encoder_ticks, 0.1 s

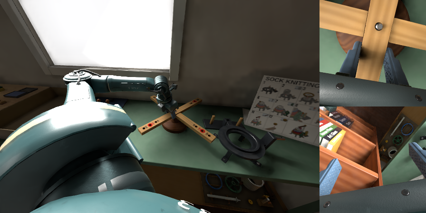R joints -24 139 53 89 -45 104 -143, 399 -257 405, 0 0 -100, 0 100 0, 110. L joints 91 89 -95 122 -103 70 36, 408 389 93, 34 0 -94, 0 -100 1, 36. Torso joints 335. Base. Head 52 36. Camera 83 69 478, 49 64 -59, 79 -61 0
1773,3629,2647,3061,1534,3230,425,110,3086,3056,964,3436,872,2846,2458,36,335,0,0,2048,2642,2459

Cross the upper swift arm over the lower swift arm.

1773,3629,2647,3061,1534,3230,425,110,3083,3058,963,3438,868,2842,2460,0,335,0,0,2048,2642,2459
